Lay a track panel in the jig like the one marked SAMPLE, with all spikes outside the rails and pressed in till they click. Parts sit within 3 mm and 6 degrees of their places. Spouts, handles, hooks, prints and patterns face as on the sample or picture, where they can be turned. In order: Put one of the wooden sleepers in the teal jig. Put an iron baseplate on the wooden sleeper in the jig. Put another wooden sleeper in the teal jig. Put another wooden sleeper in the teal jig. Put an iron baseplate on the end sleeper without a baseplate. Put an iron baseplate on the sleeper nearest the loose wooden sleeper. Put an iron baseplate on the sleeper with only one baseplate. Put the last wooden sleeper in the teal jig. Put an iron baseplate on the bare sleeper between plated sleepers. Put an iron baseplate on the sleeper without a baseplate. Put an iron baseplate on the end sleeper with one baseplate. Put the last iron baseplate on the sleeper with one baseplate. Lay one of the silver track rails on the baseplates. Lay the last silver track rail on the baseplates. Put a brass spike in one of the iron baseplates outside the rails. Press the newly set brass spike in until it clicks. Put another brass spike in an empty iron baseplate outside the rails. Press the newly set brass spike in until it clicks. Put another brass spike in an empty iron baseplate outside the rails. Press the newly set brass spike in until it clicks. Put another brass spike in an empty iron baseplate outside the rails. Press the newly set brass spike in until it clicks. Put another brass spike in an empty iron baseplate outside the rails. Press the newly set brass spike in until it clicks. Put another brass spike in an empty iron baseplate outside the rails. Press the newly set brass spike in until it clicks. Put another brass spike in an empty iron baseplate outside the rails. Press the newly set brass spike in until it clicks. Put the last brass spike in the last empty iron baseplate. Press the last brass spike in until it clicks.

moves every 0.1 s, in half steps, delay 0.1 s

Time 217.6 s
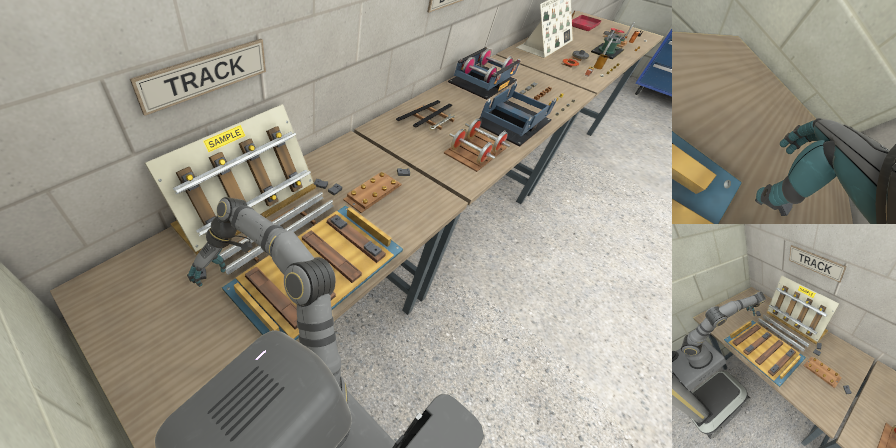C548 R422724400500600501421500439058t512504605i518575606m504574606e494669360

hold
hold
R487506509500508500500
R472514520500518500500
R453526535498530501500
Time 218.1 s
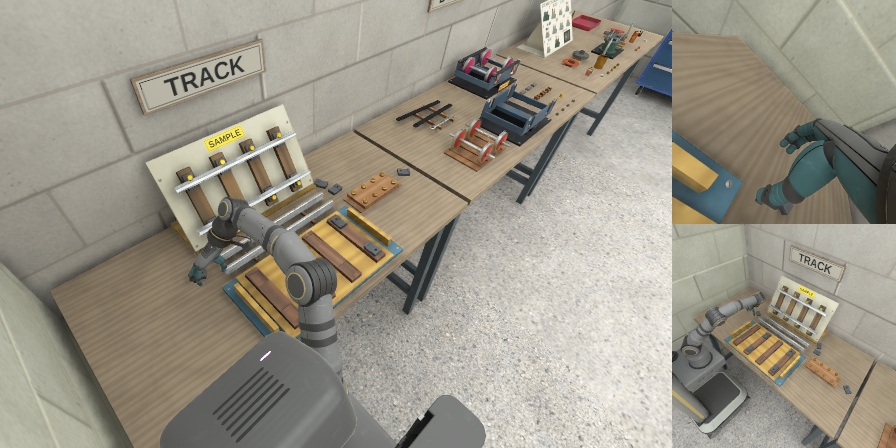C548 R423724400499600501420500439058t512504605i518575606m504574606e494669360

R438534545498540501500
R430540550498546501500
R430542550498546501500
R443542541499540503500
R460538531499530503500
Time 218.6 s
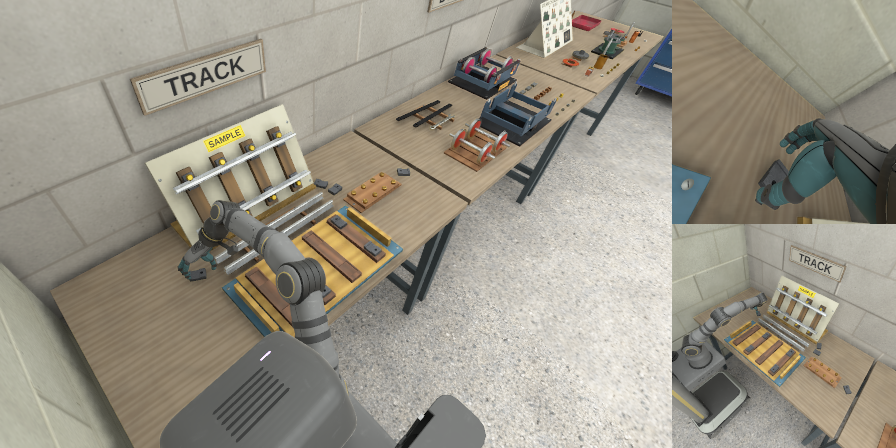C548 R411731408499600500408499462058t512504605i518575606m504574606e487675365

R478526519501518502500
hold
hold
hold
hold
